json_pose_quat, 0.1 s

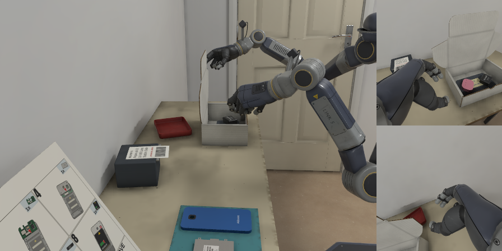R 665 -311 1041, 37 79 -50, 90 -43 0, 43, tips 15 17 125, 24 75 126, 6 75 126, -10 40 66, -21 39 59. L 534 115 1002, 16 -57 -81, -98 -1 -19, 43, tips 15 -17 125, 23 -75 126, 7 -75 125, -10 -40 66, -22 -39 60. Base. Camera 558 1099 1343, 14 -92 -37, -99 -14 -4
{"right": {"position": [0.665, -0.311, 1.041], "rotation": [0.269, -0.730, -0.464, -0.424], "gripper": 0.043, "thumb": [0.015, 0.017, 0.125], "index": [0.024, 0.075, 0.126], "middle": [0.006, 0.075, 0.126], "ring": [-0.010, 0.040, 0.066], "little": [-0.021, 0.039, 0.059]}, "left": {"position": [0.534, 0.115, 1.002], "rotation": [0.145, 0.653, -0.690, 0.276], "gripper": 0.043, "thumb": [0.015, -0.017, 0.125], "index": [0.023, -0.075, 0.126], "middle": [0.007, -0.075, 0.125], "ring": [-0.010, -0.040, 0.066], "little": [-0.022, -0.039, 0.060]}, "base": [0.000, 0.000, 0.000]}

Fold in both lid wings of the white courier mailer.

{"right": {"position": [0.671, -0.289, 1.037], "rotation": [0.271, -0.729, -0.466, -0.422], "gripper": 0.034, "thumb": [0.015, 0.021, 0.125], "index": [0.024, 0.069, 0.126], "middle": [0.006, 0.070, 0.126]}, "left": {"position": [0.569, 0.129, 1.013], "rotation": [0.178, 0.681, -0.634, 0.319], "gripper": 0.032, "thumb": [0.015, -0.024, 0.125], "index": [0.023, -0.070, 0.126], "middle": [0.007, -0.070, 0.125], "little": [-0.021, -0.039, 0.060]}}
